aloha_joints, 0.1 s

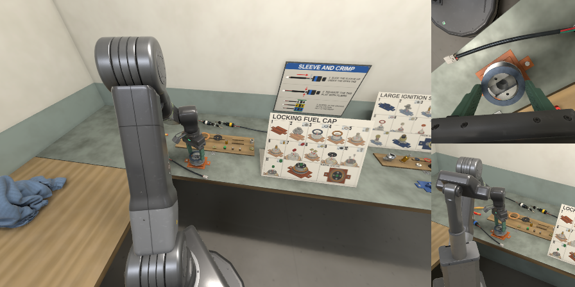R joints 30 38 91 -4 53 46, 425 -300 57, -7 -2 -100, 96 27 -7, 74. Torso joints 395. Camera -100 -50 643, 61 -43 -67, -58 -82 0
[0.526, 0.664, 1.592, -0.063, 0.933, 0.808, 0.68, 0.395]

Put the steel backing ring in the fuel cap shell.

[0.529, 0.667, 1.596, -0.064, 0.925, 0.806, 0.59, 0.395]
